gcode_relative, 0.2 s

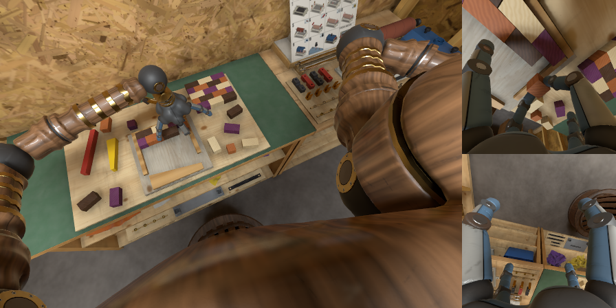R 70 -747 228, 0 0 -100, 46 89 0, 195, tips 0 -110 179, 109 0 179, 0 109 179, -109 0 179. L 604 -13 104, 2 -13 -99, 100 8 1, 30, tips 0 26 178, 119 0 176, 0 -24 178, -118 0 176. Base. Camera 92 -24 836, 39 -15 -91, -37 -93 0

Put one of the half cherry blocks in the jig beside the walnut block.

T1 G91 G1 X-0.1 Y-0.4 Z-0.3
T2 G91 G1 X-0.8 Y3.0 Z-3.1 A-0.1 B-0.1 C-0.3 S15.7
T2 M100 (index) 1.6 0.0 -1.3
T2 M100 (ring) 1.3 0.0 0.7
